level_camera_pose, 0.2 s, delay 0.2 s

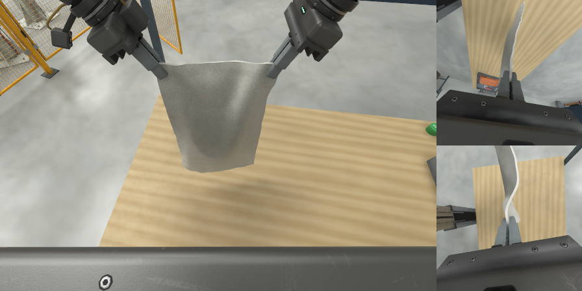R 105 272 342, -42 91 -1, 0 1 100, 3. L -111 272 340, 48 87 0, -1 0 100, 3. Base. Head 0 58. Camera 820, 0 85 53, 100 0 0
R526568336458591499500501600003 L472568335548587500499500600003 B500500500 E500500

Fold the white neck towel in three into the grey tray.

R528568335458591499500501600000 L471568335548587500499500600000
